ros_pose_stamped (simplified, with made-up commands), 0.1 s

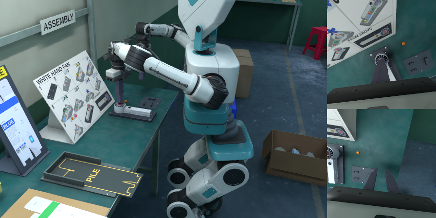R 357 -281 107, 0 0 -100, -25 -97 0, 30. L 449 -50 73, 0 0 -100, -53 -85 0, 0. Base. Camera 235 1311 755, 0 -88 -47, -100 -2 4
right_pose: {position: {x: 0.3574, y: -0.2807, z: 0.1073}, orientation: {x: 0.992, y: -0.127, z: 0.002, w: 0.000}}
right_gripper: {position: 0.0303}
left_pose: {position: {x: 0.4490, y: -0.0497, z: 0.0727}, orientation: {x: -0.961, y: 0.277, z: 0.002, w: 0.000}}
left_gripper: {position: 0.0000}
base: {forward: 0.0000, left: 0.0000, turn_left: 0.000}

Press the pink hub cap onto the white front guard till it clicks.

right_pose: {position: {x: 0.3573, y: -0.2804, z: 0.1073}, orientation: {x: 0.992, y: -0.127, z: 0.002, w: 0.001}}
left_pose: {position: {x: 0.4491, y: -0.0497, z: 0.0725}, orientation: {x: -0.961, y: 0.277, z: 0.002, w: 0.000}}
